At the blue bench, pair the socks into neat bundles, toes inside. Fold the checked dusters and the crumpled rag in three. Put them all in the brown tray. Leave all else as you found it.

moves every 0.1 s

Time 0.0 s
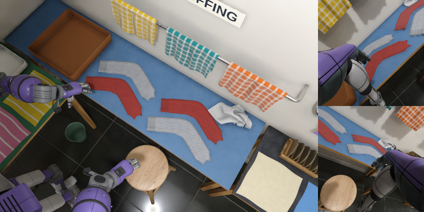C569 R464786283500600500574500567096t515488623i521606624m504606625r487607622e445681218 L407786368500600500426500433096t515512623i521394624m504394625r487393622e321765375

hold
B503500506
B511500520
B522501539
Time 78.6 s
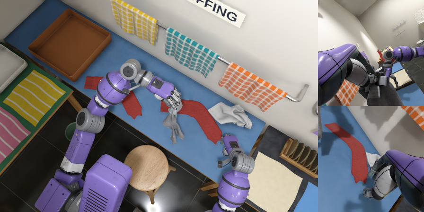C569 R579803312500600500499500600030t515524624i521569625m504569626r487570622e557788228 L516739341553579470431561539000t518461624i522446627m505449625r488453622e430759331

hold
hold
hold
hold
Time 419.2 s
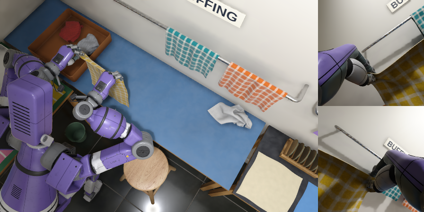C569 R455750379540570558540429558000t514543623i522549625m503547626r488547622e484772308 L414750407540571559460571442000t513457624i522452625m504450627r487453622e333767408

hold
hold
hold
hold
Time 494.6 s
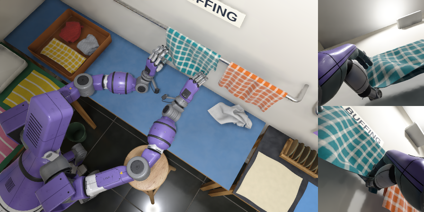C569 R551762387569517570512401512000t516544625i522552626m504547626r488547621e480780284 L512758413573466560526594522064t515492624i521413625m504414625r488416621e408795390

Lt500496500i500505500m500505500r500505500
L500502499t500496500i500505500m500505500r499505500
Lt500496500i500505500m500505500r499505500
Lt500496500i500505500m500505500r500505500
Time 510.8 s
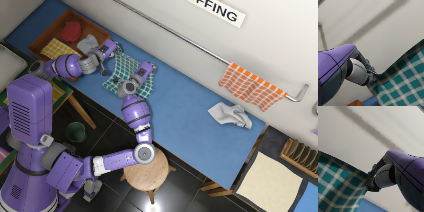C569 R490790410529585543548448570000t514547624i522553626m503549627r488547621e487780302 L449790438529585543452552429000t515457624i522449626m504453625r487453621e354792406

R510517514498500501500 L510517514498500501500
R510517514498500501500 L510517515498500501500
R510517515498500502500 L510517515497500502500
R510518515497500502500 L510518515497500502500
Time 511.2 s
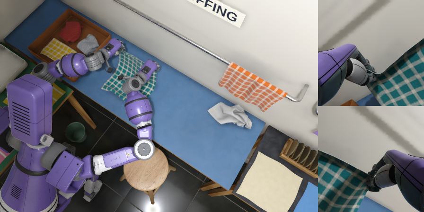C569 R494798416527587540550452572000t514547624i522553626m503549627r488547621e486783306 L454798444527588540451548428000t515457624i522449626m504453625r487453621e357794404

R510517515497500501500 L510517515498500501500
R510518515498500501500 L510518515498500501500
R510518514498500502500 L509517515498500502500
R510517514498500502500e495501514 L510517514498500502500
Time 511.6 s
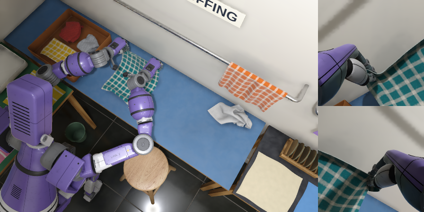C569 R498804421526589537550455574000t514547624i522553626m503549627r488547621e484785312 L457804449526589537450545426000t515457624i522449626m504453625r487453621e361795402

R509516513498500501500 L509516513498500501500
R508513512498500501500 L508514512498500501500
R506511510 L506511510
R505508507499500501500 L505508507499500501500
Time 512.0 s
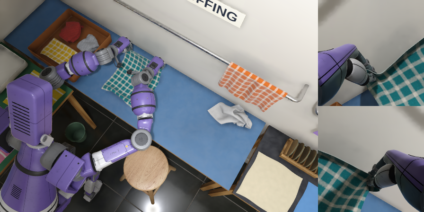C569 R501810427524591534551459575000t514547624i522553626m503549627r488547621e482786317 L461811454524591534449541425000t515457624i522449626m504453625r487453621e366795399

R503505504 L502505504
L501501501
hold
hold
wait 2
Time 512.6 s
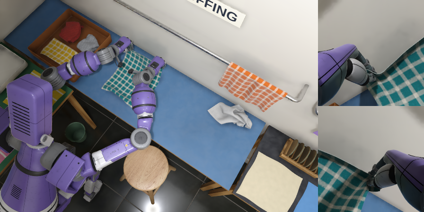C569 R502812428523591534551459576000t514547624i522553626m503549627r488547621e481787318 L462812456523591534448541425000t515457624i522449626m504453625r487453621e368795398

R498502497499502501500 L498502498499501501500
R497504494497503502500 L497504495497502502500
R495506491496503503500 L495505492496503502500
R494506489496502503500 L494506489496503503500e492500505
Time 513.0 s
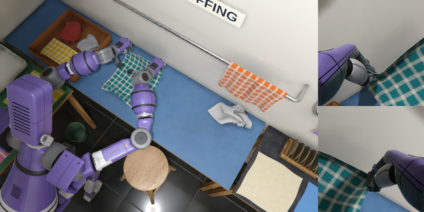C569 R501813426522593531554462575000t514547624i522553626m503549627r488547621e482787317 L461813454522593531446538425000t515457624i522449626m504453625r487453621e366796399

R493506488496501503500 L493507487496502503500
R492506487496501503500 L493507487496500503500
R492507487496500502500 L493507487496500503500
R493508487497500502500 L493508488496500503500
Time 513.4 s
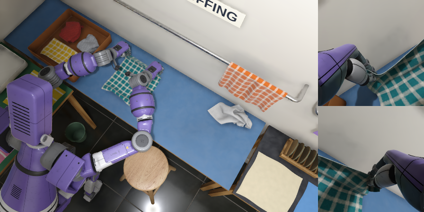C569 R498817420519595525557469576000t515547624i522553626m503549627r488547621e483787314 L458817448519595525443531424000t515457624i522449626m504453625r487453621e363797401

R493509489497500502500 L493508489497500502500
R493509489497500502500 L493510488498500501500
R494510489498500502500 L494510489498500501500
R493511489498500502500e503500492 L493512489497500502500
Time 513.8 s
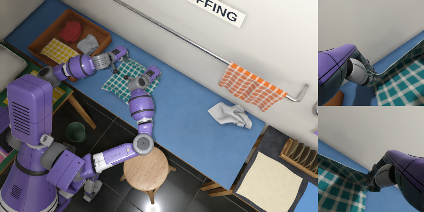C569 R495820415516596522557473577000t514547624i522553626m503549627r488547621e484788311 L455821443517596522443528423000t515457624i522449626m504453625r487453621e360800402

R494511489 L494510489
R494510489498500501500 L493511489498500502500
R493511489498500502500 L493511489
R493510489498500502500 L493510489498500501500
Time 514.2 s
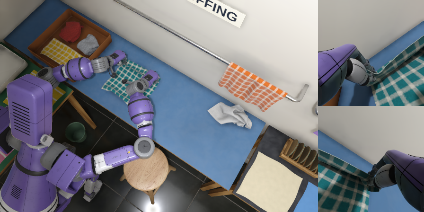C569 R492825411515597520558476578000t515547624i522553626m503550627r488547621e485789308 L452825439515597519442524422000t515457624i522449626m504453625r487453621e357803402

R492510489 L493510489498500501500
R492510489498500501500 L492509489
R493509489 L493509490499500501500e492503502
R494507491 L494508491499500501500
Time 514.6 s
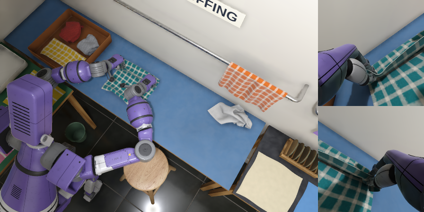C569 R489829406513598518558478578000t514547624i522553626m503549627r488547621e486790304 L449829434514597518442522422000t515457624i522449626m504453625r487453621e354806403

R495506492 L495506492499500501500
R496505494499500501500 L496505494499500501500
hold
L499501499
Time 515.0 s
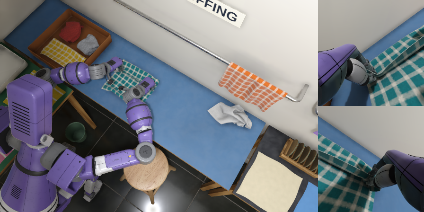C569 R487831404513598517558479579000t514547624i522553626m503549627r488547621e487791303 L447831432513598517442521421000t515457624i522449626m504453625r487453621e353807403

hold
hold
R499500499 L499500499
R498500498t504527486i497482492m502491494r499504501 L498500498t504472485i497519491m500506496r500496501
R498500497t502502496i498498497m501506497r499512501 L498500497t501494496i499501498m499490500r500489501
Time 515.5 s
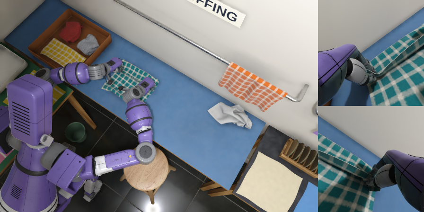C569 R487831403512598517558479579000t514547624i522553626m503550627r487548621e487791302 L446831431513598517442521421000t515457624i522449626m504453625r487452622e352807403

R498500497499500500500t502484500i499516499m501518499r499523502 L498500497499500501500t500518500i499484500m500477500r500479501
R498501497t501474501i500518500m501521499r499523501 L498500498t500524501i499480500m501480501r500477500
R498500497t501470501i500520499m501519499r501514499 L498499498t501526501i499480499m501484500r500484499
R498500497t499483501i500509500m501509500r501506498 L498500497t500512500i500489499m500491500
